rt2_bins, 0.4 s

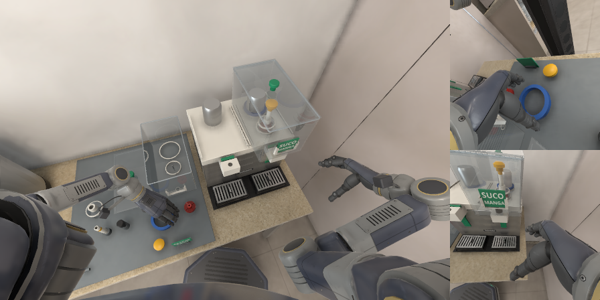R 383 -288 256, -3 50 -87, 100 6 0, 96, tips 15 -12 123, 21 106 124, 4 106 125, -13 107 122, -28 104 102. L 270 277 47, -1 -2 -100, 36 93 -3, 96, tips 15 13 123, 21 -106 124, 4 -106 125, -13 -106 122, -28 -105 102. Base. Head 6 57. Camera 102 8 820, 54 5 -84, 10 -100 0

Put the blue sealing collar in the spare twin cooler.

0 128 128 128 128 128 128 0 128 128 128 128 128 128 128 128 128 128 128 128 128 128 128 129 126 108 128 128 126 0 128 128 128 128 128 128 128 128 128 128 128 128 128 128 128 128 128 128 128 128
